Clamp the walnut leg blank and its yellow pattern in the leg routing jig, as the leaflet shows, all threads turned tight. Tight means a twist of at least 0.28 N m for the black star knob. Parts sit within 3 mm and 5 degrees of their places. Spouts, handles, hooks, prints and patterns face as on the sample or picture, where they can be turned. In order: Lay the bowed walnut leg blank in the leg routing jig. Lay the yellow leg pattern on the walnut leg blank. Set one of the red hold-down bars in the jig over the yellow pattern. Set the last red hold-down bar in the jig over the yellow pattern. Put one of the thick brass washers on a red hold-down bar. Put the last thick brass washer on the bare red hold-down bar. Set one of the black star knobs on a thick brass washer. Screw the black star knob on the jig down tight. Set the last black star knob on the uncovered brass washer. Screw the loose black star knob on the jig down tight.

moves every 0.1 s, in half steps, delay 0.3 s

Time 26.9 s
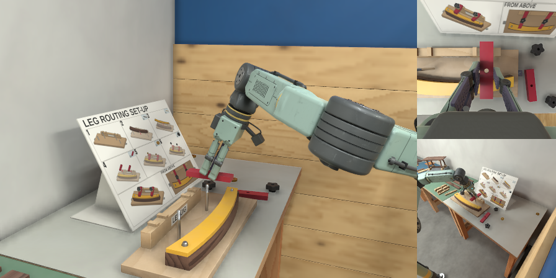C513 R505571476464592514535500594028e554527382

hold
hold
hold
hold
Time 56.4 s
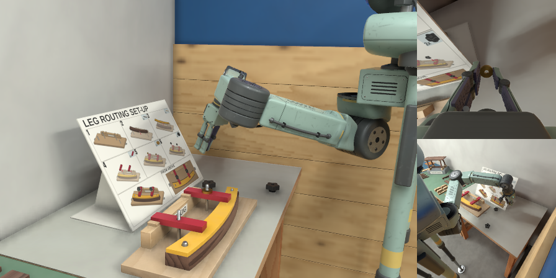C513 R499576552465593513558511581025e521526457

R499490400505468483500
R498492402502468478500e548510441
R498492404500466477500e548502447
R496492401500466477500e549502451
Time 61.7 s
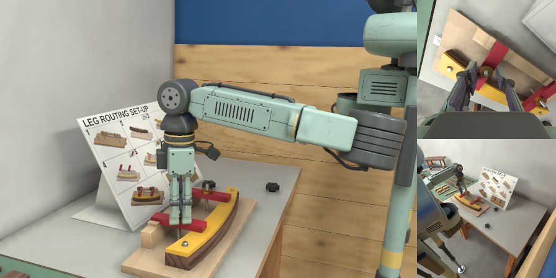C513 R487581436500600500481500598040e572533406

R499458548500486508500
R501472571501480513500e500476506
R501482585501474519500
R500488589502470521500
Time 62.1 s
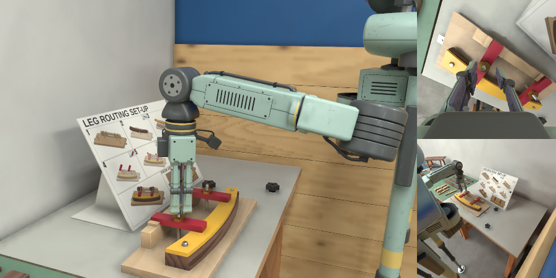C513 R487574438498600500479500598040e572529407

R501494594504470522500
R501500592506470522500e492484508
R505506593507468521500e486480513
R509514594508468517500e477482516
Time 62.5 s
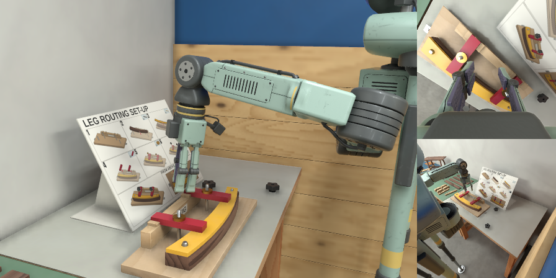C513 R487570455486599499461496592050e572525409

R512522599511468511500e463486523
R516524600511466505500e448488529
R522530600511464497500e429514532
R525532596511466491500e420522540
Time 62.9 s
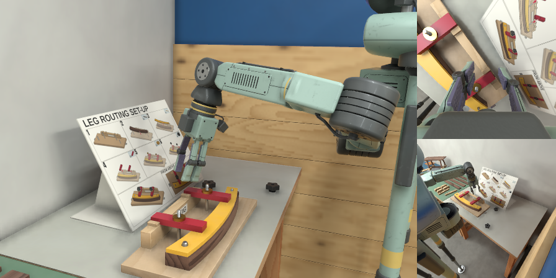C513 R488571475472596497443485581050e568521412

R527534590511468484500e427510546
R528532587509468482500e432502552
R529532583508468479500e434502556
R529532581508468477500e438506559
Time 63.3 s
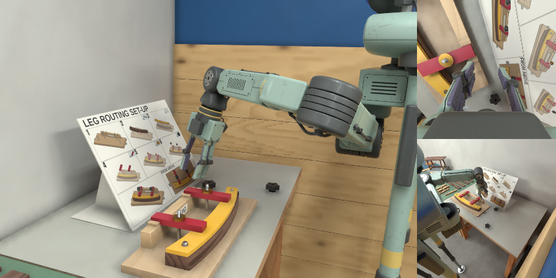C513 R492577496473596498425481563050e554522419

R530530579506470479500e445504557
R529528575505472481500e451506555
R522520554504480487500
R514512533503488490500
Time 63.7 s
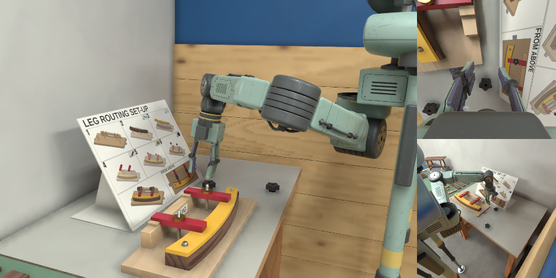C513 R498584514488599498410490542050e540522431

R508506517502494494500
hold
hold
R500500500500500500500
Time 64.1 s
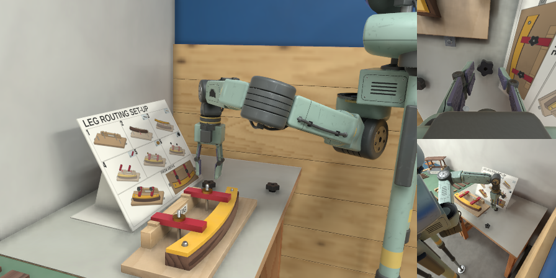C513 R503588526499600500404499527050e532523440

R500500500
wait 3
R500508500500498500500
R500516500500496500500
R500526500500496500500
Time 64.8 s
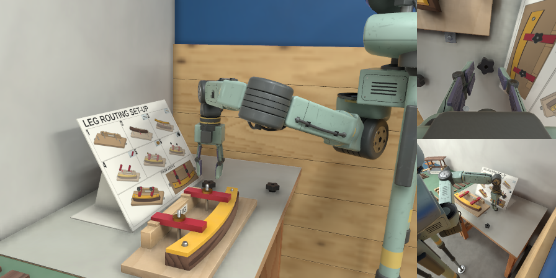C513 R503589527500600500404500526050e531523441

R498532499
R500530500
R500520500
R500512500
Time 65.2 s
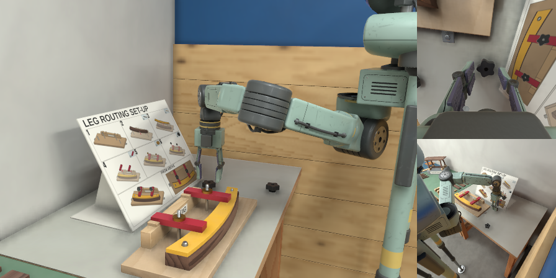C513 R503593526500600500403500524050e531525441

R500508500500500500480
R500506500500502500500
R500502500500504500500
hold
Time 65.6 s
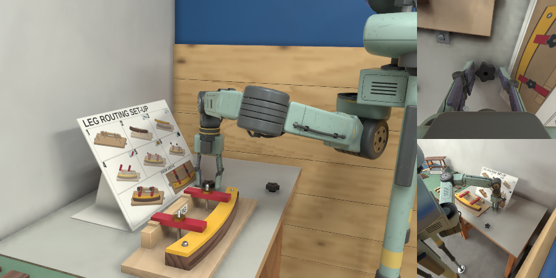C513 R503597526500600500403500524050e530527441

hold
hold
R500490500500500500490
R501478498
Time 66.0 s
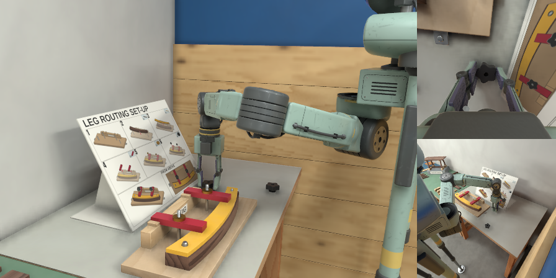C513 R503597526500600500403500526039e530528441

R500458494501498504500e515472492
R499442487501496511500e525460484
R497434472503492519500e543456464
R496436453506490524500
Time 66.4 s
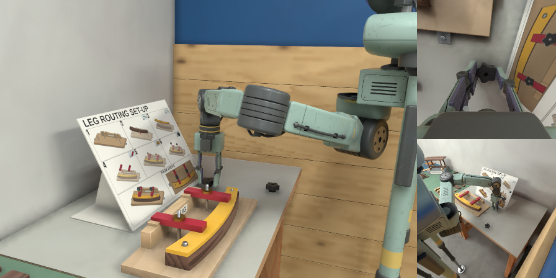C513 R503594526500600500403500526039e530527440

R495444434506488529500
R494452424507486527500
R495460415505486518500
R497466408504486507500
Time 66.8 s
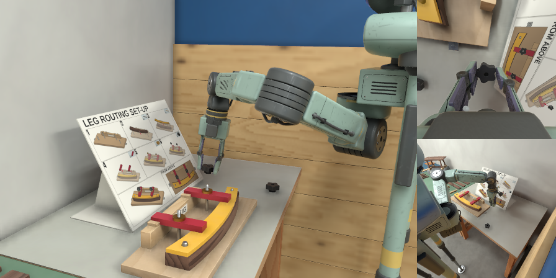C513 R503581519484599503403484520039e539519433

R498474404502484494500e572508450
R498478404499484481500e555502468
R499486408497486472500e534500482
R499494413497488468500
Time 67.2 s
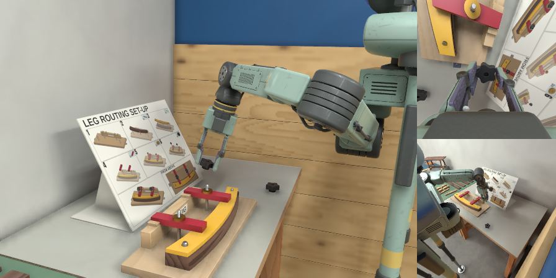C513 R502573500473596504404473509039e557519418

R499506429497490472500
R498516448496490478500
R500520471
R501516488497498495500
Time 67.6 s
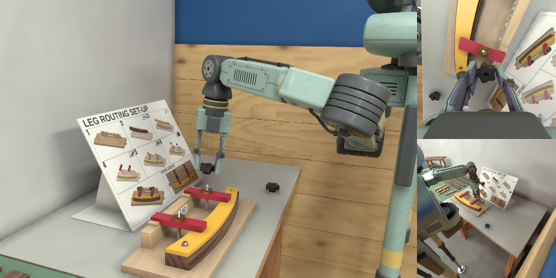C513 R502570481492600502400492499039e566520413

R501508498
hold
hold
hold
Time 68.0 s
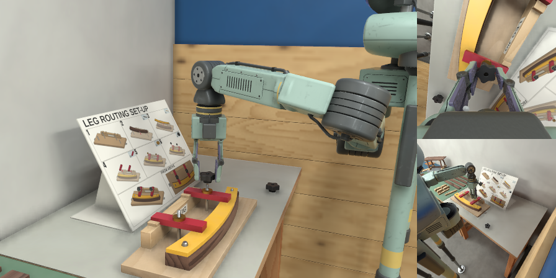C513 R502573475500600500400500496039e566522412

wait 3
R500502500
R500504500
R500506500
R500506500
R500510500
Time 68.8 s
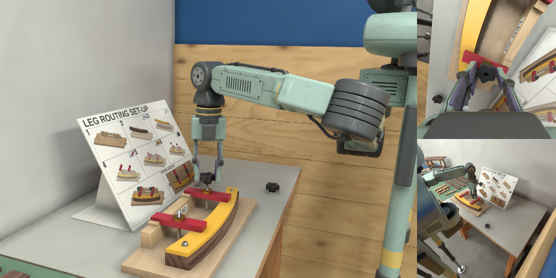C513 R502574476500600500400500496039e566522412

R500516500
R500516500
R500510500
R500506500
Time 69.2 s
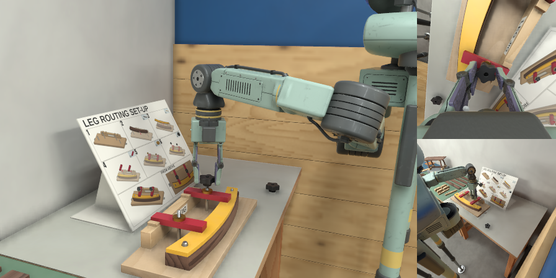C513 R502576475500600500400500496039e566523412

hold
hold
R500502500500546500500e497514497
R500502500500592500500
R500502500500612500500e491536493
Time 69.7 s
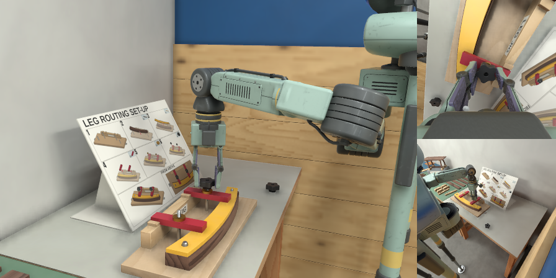C513 R502578475500600500400500496039e565524412

R500502500500614500500
R500502500500612500500e491534495
R500502500500612500500e501504498
R500502500500614500500e502498499
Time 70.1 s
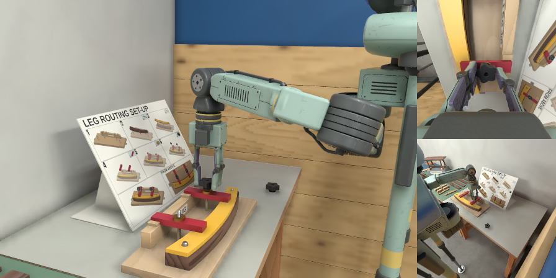C513 R502578476500600500412500547039e564529411

R500502500500612500500e501506498
R500502500500612500500e502498499
R501502498500612500500e500502500
R501502498500612500500e502500499
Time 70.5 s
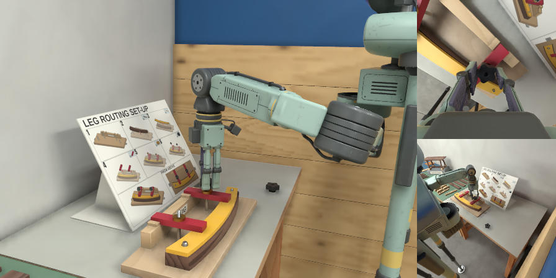C513 R502578476500600500474500597039e563531411

R501502498500612500500e502498501
R501502498500610500500e498510499
R501502498500612500500e498506501
R499502498500612500500e499496502
